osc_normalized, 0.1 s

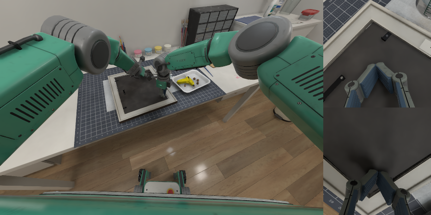R 589 6 790, 0 -1 -100, 90 -44 1, 2. L 781 154 792, 63 -15 -76, -22 -97 0, 0. Base. Camera 117 3 1278, 61 2 -79, 3 -100 0

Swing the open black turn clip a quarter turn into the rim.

[0.002, 0.002, -0.009, -0.001, -0.001, -0.087, 1.00, -0.001, 0.000, -0.002, 0.000, 0.000, 0.000, 1.00, 0.000, 0.000, 0.000]
